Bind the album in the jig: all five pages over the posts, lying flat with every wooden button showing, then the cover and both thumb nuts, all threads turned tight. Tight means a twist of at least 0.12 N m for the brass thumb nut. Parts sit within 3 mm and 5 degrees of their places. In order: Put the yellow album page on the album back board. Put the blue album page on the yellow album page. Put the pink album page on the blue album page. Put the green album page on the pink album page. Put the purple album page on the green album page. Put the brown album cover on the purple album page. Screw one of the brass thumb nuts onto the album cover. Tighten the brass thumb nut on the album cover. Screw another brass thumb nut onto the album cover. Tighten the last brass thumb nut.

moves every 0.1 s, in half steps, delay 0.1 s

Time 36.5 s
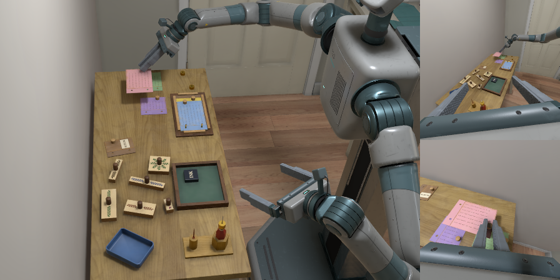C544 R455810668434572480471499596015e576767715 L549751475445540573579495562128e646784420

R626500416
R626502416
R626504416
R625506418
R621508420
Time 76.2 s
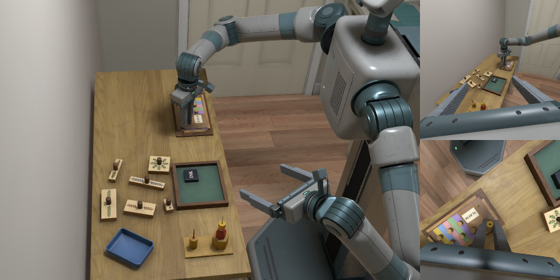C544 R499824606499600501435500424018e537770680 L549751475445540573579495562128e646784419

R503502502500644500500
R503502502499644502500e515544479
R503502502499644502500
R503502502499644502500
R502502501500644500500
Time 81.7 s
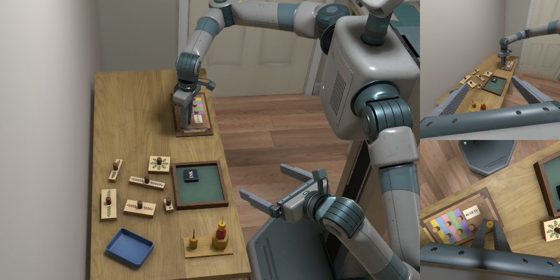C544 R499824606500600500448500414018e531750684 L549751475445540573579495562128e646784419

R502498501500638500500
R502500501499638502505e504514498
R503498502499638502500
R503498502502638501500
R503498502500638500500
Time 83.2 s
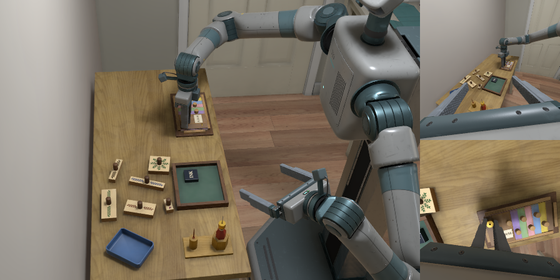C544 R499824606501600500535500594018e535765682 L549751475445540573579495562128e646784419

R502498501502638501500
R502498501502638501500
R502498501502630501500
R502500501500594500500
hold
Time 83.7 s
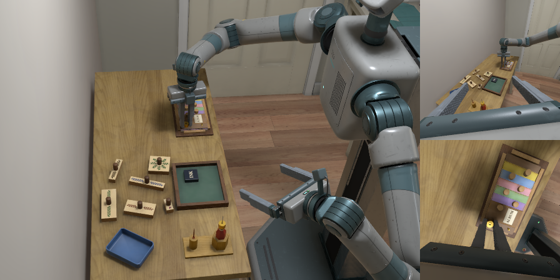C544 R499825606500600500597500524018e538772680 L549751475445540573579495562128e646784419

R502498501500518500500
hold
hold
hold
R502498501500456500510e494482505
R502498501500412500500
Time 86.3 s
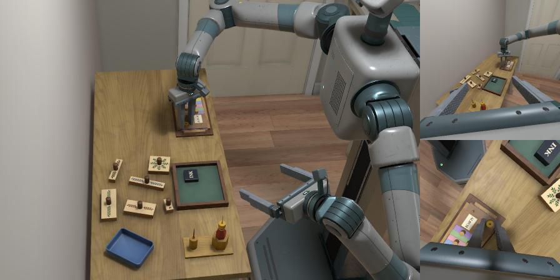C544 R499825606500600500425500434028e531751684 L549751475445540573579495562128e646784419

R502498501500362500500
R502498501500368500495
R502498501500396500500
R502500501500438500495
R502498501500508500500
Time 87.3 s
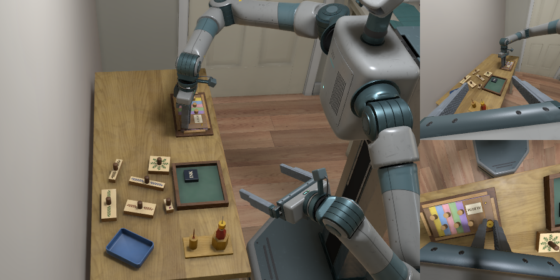C544 R499825606500600500470500405018e531750684 L549751475445540573579495562128e646784419

R502498501500634500500
R503500502500634500500
R503500502500634500500
R502498501500634500500
R502498501500634500500
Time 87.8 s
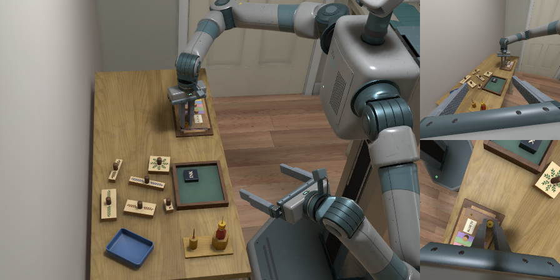C544 R499825606500600501405500470018e532754684 L549751475445540573579495562128e646784420

R502498501500634500500
R503500502502634501500
R503500502502634501500e504518495
R502498501500634500500
R502498501500634500500
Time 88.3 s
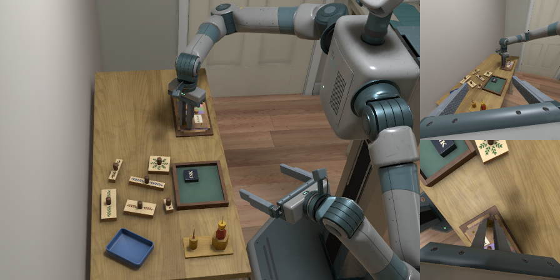C544 R499825606500600501421500561018e533759683 L549751475445540573579495562128e646784420

R502498501500634500500
R502500501502634501500
R502500501502634501500
R502500501500636500500
R502500501500636500500
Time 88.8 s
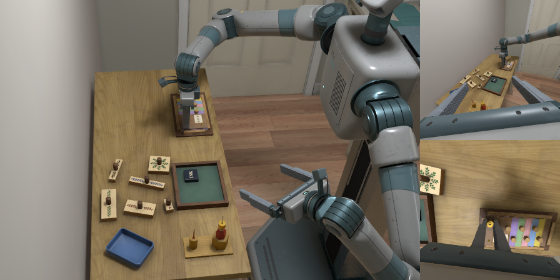C544 R499825606501600500504500600018e535763682 L549751475445540573579495562128e646784420

R502500501500634500500
R502500501502634501500
R502500501502626501500
R502500501500592500500
R503500502500550500500
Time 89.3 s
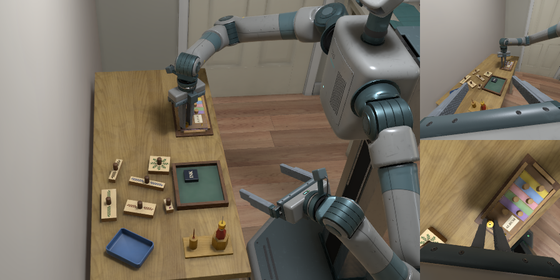C544 R499825606500600500584500554018e537770680 L549751475445540573579495562128e646784420

hold
hold
hold
hold
R502498501500456500510
R502498501500412500500
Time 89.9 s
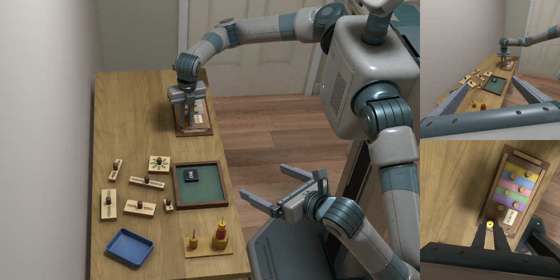C544 R499825606500600500594500534018e537771680 L549751475445540573579495562128e646784420

R502498501500374500500
R502498501500364500500
R502498501500362500500e487464511
R502500501500362500500
R503498502500360500500
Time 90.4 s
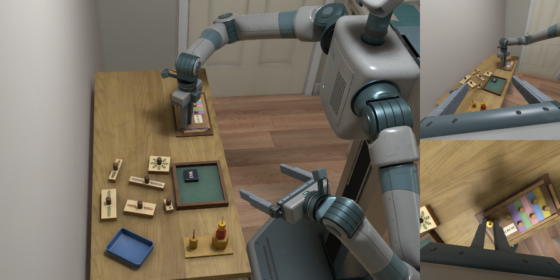C544 R499825606500600500543500590028e536766682 L549751475445540573579495562128e646784420

R502498501500360500500
R500496503500360500500
R500498503498360499500
R500498503501360498500
R502500501500362500500
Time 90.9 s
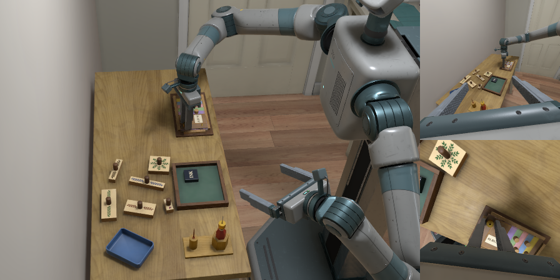C544 R499825606500600501447499585028e534760683 L549751475445540573579495562128e646784419

R502498501500362500500
R503498502498362499500
R502498501498360499500
R502498501500360500500
R502498501500360500500e490472500
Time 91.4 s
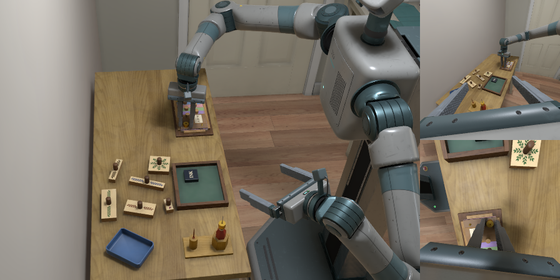C544 R499825606500600501400500502028e532755684 L549751475445540573579495562128e646784419

R502498501500360500500
R502498501500360500500
R502498501500360500500
R502498501500362500500
R502498501500362500500
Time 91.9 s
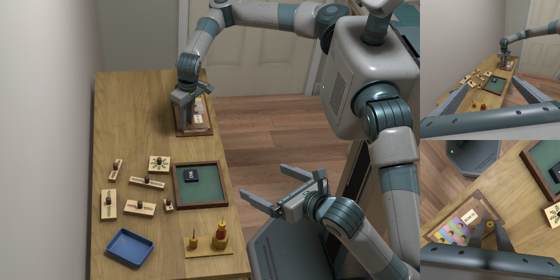C544 R499825606499600500445500417028e531750684 L549751475445540573579495562128e646784419

R502498501500362500500
R502500501500366500495
R500498503500394500500
R500498503500438500495
R503498502500508500500
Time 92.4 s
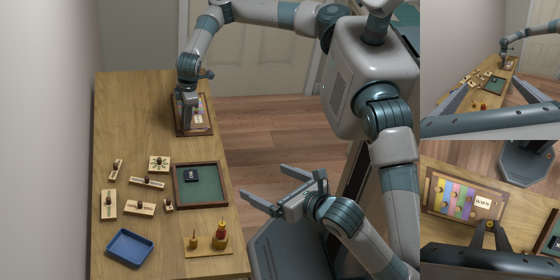C544 R499825605499600500536500407023e530747684 L549751475445540573579495562128e646784419

R502498501500570500495e500504497
R502498501500612500500
R502498501500630500500
R503500502500634500500
R502498501500634500500
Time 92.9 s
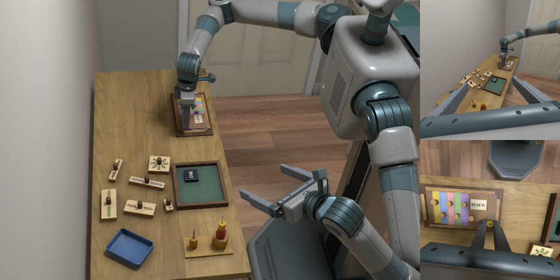C544 R499825606500600500496500400018e530748684 L549751475445540573579495562128e646784419

R502498501500634500500
R502498501500634500500
R502498501500634500500
R503498502500634500500
R502498501500636500500
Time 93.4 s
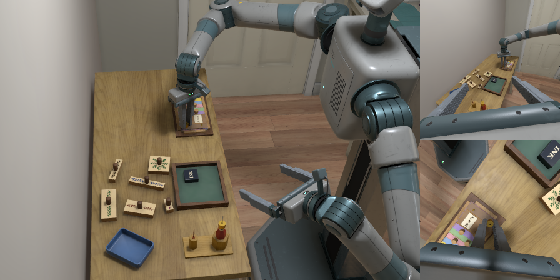C544 R499825606500600501416500446018e531752684 L549751475445540573579495562128e646784419

R502500501500636500500e504518495
R502500501500636500500
R502500501500634500500
R502500501500634500500
R502498501500634500500
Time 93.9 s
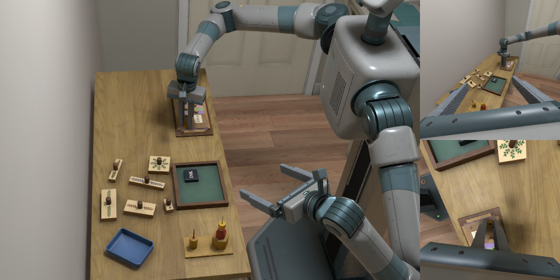C544 R499825606501600501408500539018e533757683 L549751475445540573579495562128e646784420

R502498501502634501500
R502500501500634503500
R502500501500634503500
R502500501499636502500
R502500501500636500500
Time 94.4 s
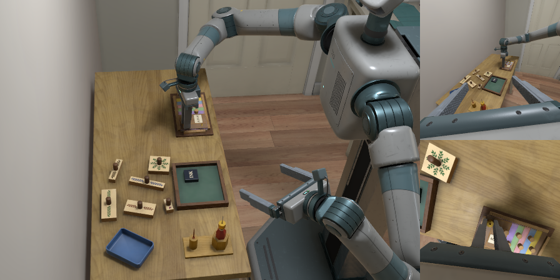C544 R499825606500600500479500598018e534762683 L549751475445540573579495562128e646784420

R502500501500636500500
R502500501500634500500e506524492
R502500501500626500500
R502500501500592500500
hold
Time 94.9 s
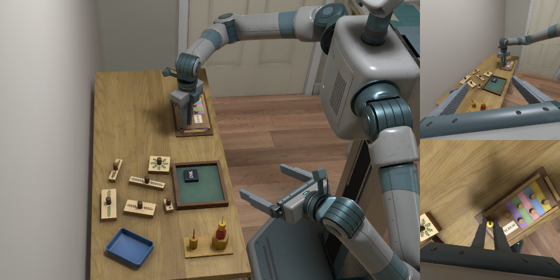C544 R499825606500600500568500573018e536768681 L549751475445540573579495562128e646784419

hold
hold
hold
R503498502500456500510
R503498502500410500500
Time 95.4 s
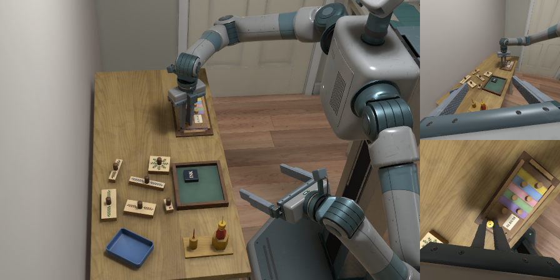C544 R499825606500600500582500557018e537769681 L549751475445540573579495562128e646784419

R500498503500372500500
R502498501500362500500
R502498501500360500500
R502498501498358499500
R502498501498358499500
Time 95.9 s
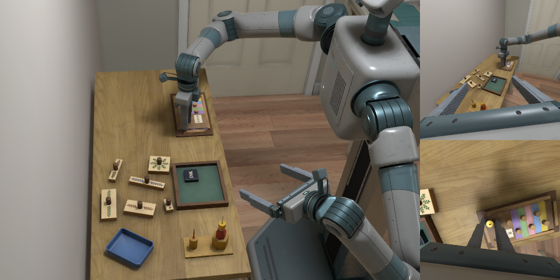C544 R499825606500600501518499598028e535764682 L549751475445540573579495562128e646784419

R500498503500358500500
R502498501500358500500
R502498501500358500500
R502498501498358499500
R500498503498358499500e492470504
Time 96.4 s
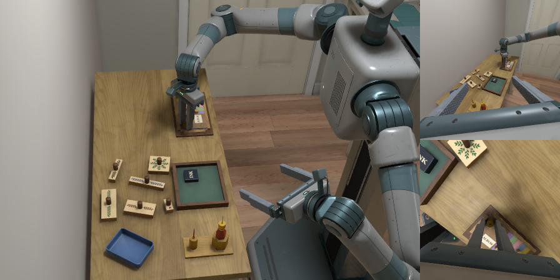C544 R499825606500600501426500567028e533759683 L549751475445540573579495562128e646784419

R502498504500358500500
R502498501500358500500
R503498500500358500500
R502498501500358500500
R502500501500358500500
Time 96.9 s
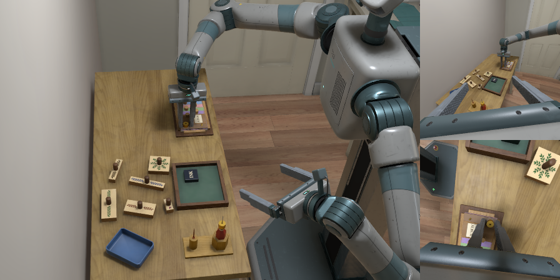C544 R499825606500600501407500462028e531752684 L549751475445540573579495562128e646784420

R502498501500358500500
R502498501500358500500
R502498501501358498500
R502498501501360498500
R502498501501360498500
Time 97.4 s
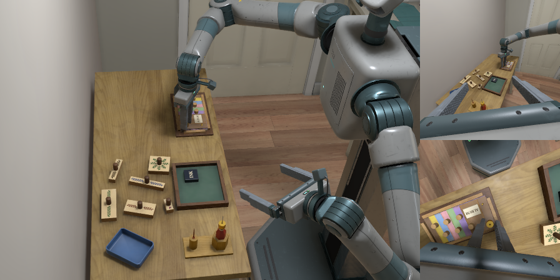C544 R499825606499600500473500404028e531749684 L549751475445540573579495562128e646784420

R502498501500358500500e493476500
R502498501498364499495
R503498502500394500500
R503498502500436500495
R502498501500508500500
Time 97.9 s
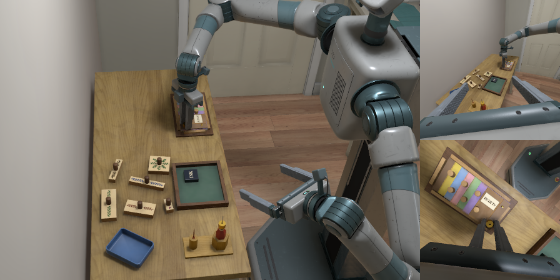C544 R499825606500600500568500427018e529745684 L549751475445540573579495562128e646784419

R502500501500570500495
R502500501500614500500
R502498501500632500500
R502498501500636500500
R502500501499636502500
